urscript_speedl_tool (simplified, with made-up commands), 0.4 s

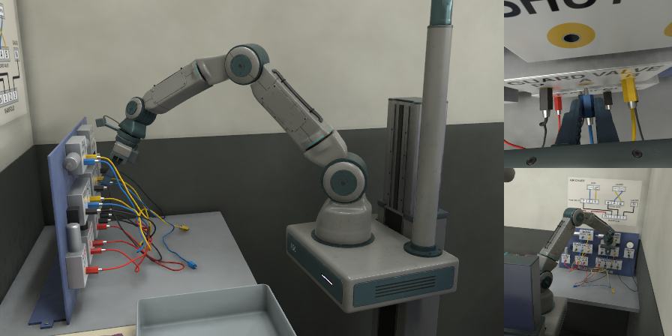R -426 345 1320, -48 87 -10, -20 0 98, 14. Base. Camera 555, 0 23 97, 100 1 0

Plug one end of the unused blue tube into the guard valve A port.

speedl(in_tool([0.042, -0.002, 0.026, 0.00, 0.03, 0.00]), a=5)
rq_move(254)
set_base([0.000, 0.000, -0.003])
